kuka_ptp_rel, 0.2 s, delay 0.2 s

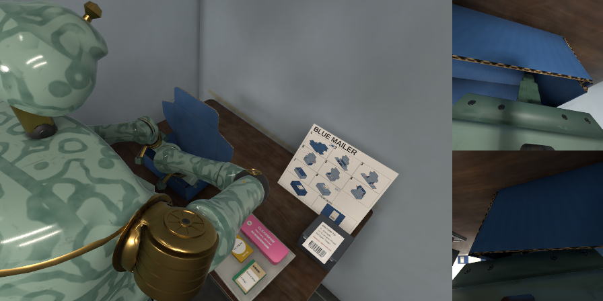R joints 72 7 -102 91 73 -114 144, 469 -22 743, 44 -24 -86, 26 96 -14, 0. L joints 40 32 -54 107 53 -102 77, 507 165 753, 43 3 -90, 15 98 10, 0. Torso joints 274. Base. Camera -45 -363 1532, 64 31 -71, 50 -86 8

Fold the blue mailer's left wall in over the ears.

L: PTP_REL {A1 -0.18, A2 0.53, A3 0.08, A4 -0.40, A5 -0.32, A6 1.19, A7 -0.71}
L: GRIP(0.4)
